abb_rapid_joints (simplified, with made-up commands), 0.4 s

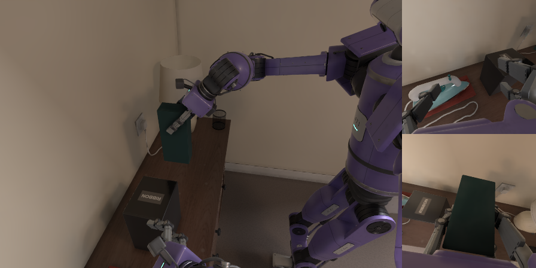R joints 85 29 -53 95 -140 97 70, 650 65 382, 64 -1 -77, -1 -100 0, 54. L joints 19 62 7 86 -91 51 -20, 627 468 280, 77 -34 -54, -28 -94 20, 128. Torso joints 536. Camera 441 690 832, 15 -78 -61, -98 -18 -1
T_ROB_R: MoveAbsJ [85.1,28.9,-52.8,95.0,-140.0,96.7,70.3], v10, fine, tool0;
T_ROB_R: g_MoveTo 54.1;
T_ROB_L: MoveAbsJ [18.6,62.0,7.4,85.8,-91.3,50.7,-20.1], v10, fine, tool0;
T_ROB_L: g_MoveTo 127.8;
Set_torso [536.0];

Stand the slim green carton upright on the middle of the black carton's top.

T_ROB_R: MoveAbsJ [90.2,27.7,-55.2,91.4,-137.0,95.5,71.8], v80, fine, tool0;
T_ROB_R: g_MoveTo 50.6;
T_ROB_L: MoveAbsJ [18.6,62.1,7.5,85.9,-91.2,50.7,-20.0], v10, fine, tool0;
T_ROB_L: g_MoveTo 128.0;
